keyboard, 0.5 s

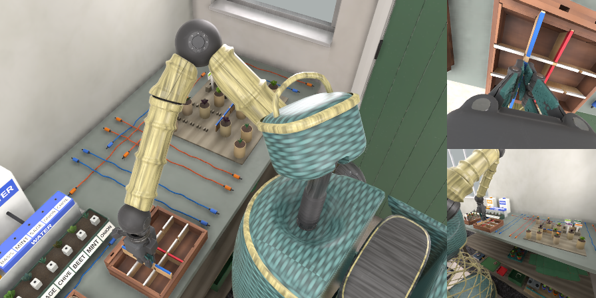R -231 1177 599, 0 100 -1, 49 1 87, 4. Base. Camera 2060, 0 75 67, 100 -1 0

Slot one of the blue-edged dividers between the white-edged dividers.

> d1 f9 x4
